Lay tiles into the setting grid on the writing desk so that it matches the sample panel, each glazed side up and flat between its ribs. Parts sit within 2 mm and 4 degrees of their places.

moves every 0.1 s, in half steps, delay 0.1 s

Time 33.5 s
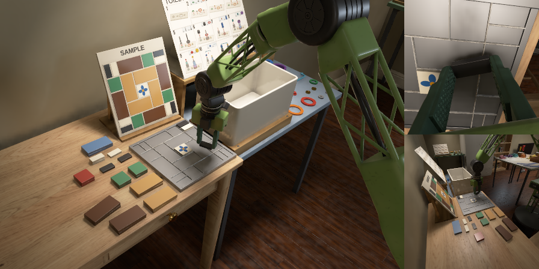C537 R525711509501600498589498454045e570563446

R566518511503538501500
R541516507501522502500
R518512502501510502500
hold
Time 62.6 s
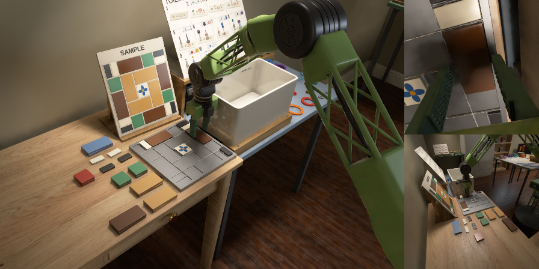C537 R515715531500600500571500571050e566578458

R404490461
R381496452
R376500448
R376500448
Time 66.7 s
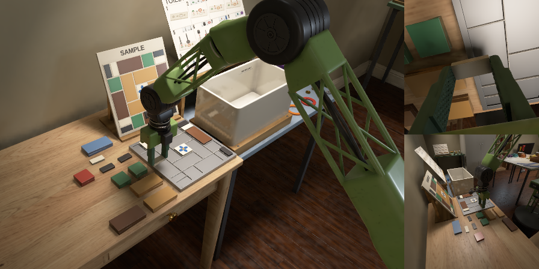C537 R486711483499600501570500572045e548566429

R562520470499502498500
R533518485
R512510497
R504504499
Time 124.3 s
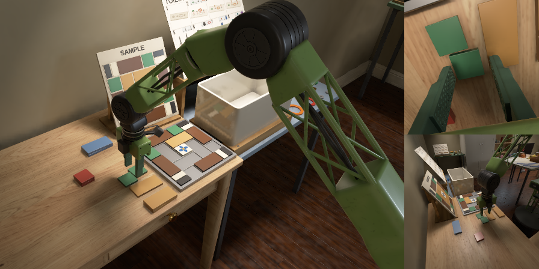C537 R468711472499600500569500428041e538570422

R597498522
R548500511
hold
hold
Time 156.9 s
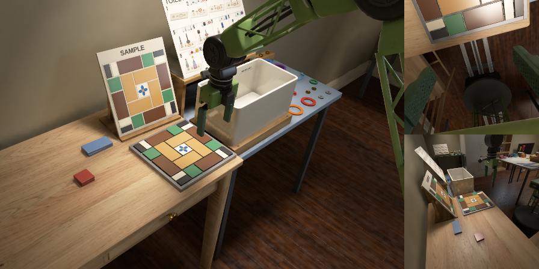C537 R524670482500600501571500571104e583536414

hold
hold
hold
hold
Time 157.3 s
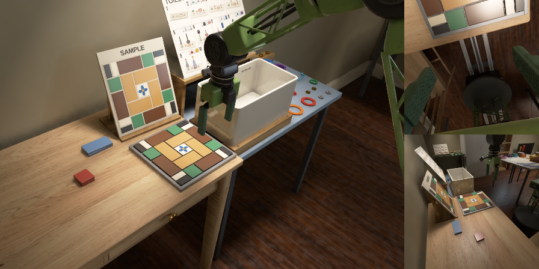C537 R524668481500600500571500571104e585535412

hold
hold
hold
hold
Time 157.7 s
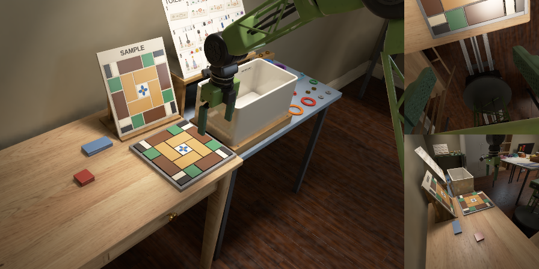C537 R524668481500600500571500571104e585535412

hold
hold
hold
hold
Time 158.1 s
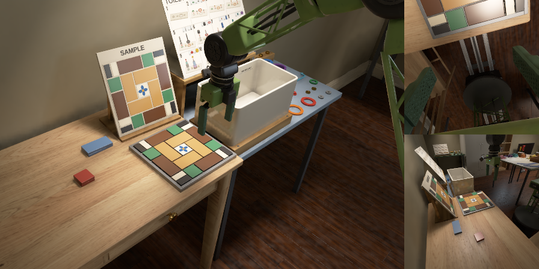C537 R524668481500600500571500571104e585535412

done
